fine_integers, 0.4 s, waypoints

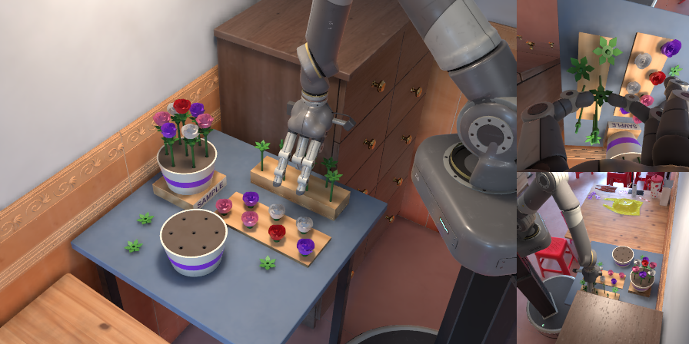R 289 -356 920, 3 4 -100, 61 79 5, 21, tips 0 -26 158, 30 109 169, 0 18 159, -30 108 169. Base. Camera 574 713 1827, -11 -75 -65, -99 15 0
28874,-35572,92019,9986,29600,707,2118,0,-2634,15784,3034,10862,16922,0,1813,15909,-3034,10838,16946,0,0,0

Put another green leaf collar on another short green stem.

28872,-35556,90987,9987,29599,709,642,0,-2425,15767,3034,10909,16895,0,1492,15769,-3034,10852,16886,-3,0,1
